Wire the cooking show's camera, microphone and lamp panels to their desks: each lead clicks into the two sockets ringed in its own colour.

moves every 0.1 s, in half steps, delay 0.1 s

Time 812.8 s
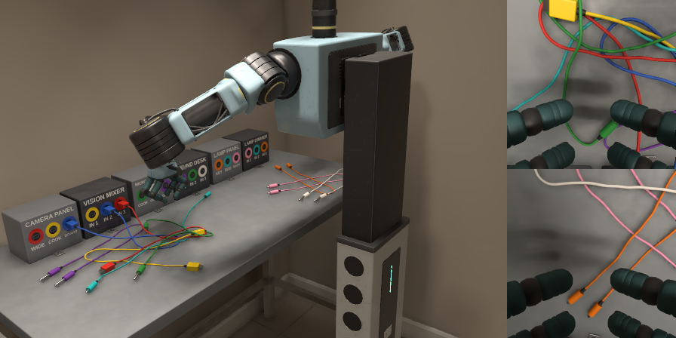C520 R551627688500600500458500409024t519480609i519520609m481520609r481480609e621543675 L434638574500600500436500423024t519520609i519480609m481480609r481520609e449572500

hold
L503500490500488500500
L503500473500474500500
L506500447500446500500
L507498425500422500500
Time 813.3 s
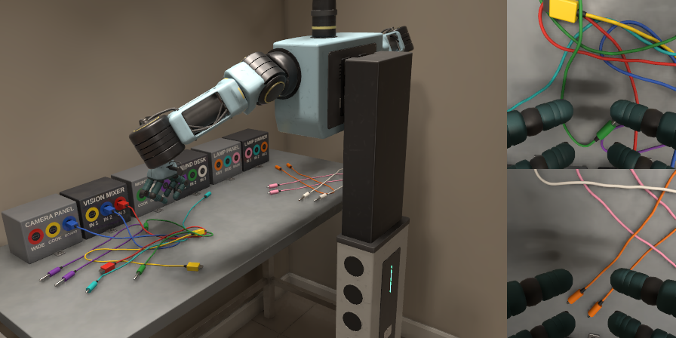C520 R551627688500600500458500409024t519480609i519520609m481520609r481480609e621543675 L434638573500600500440500420024t519520609i519480609m481480609r481520609e449572499

L511498404500398500500
L511500392500386500500
L511500388500378500500
L513500386500376500500
L513498386500374500500
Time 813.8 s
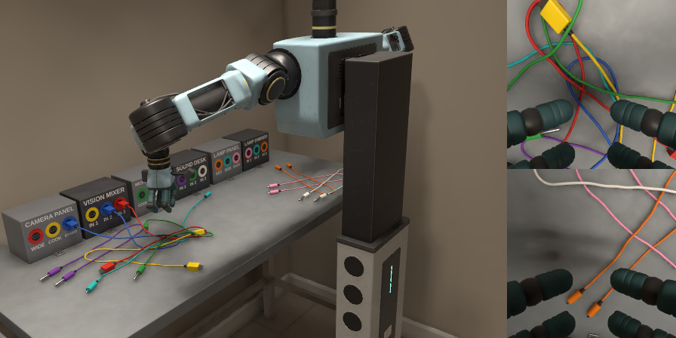C520 R551627688500600500458500409024t519480609i519520609m481520609r481480609e621543675 L436638555500600500502500400024t519520609i519480609m481480609r481520609e454557485

L513498386500374500500
L512498384500374500500
L512498384500376498500e542402481
L511498390500382498500e541418487
L510498400500390500500
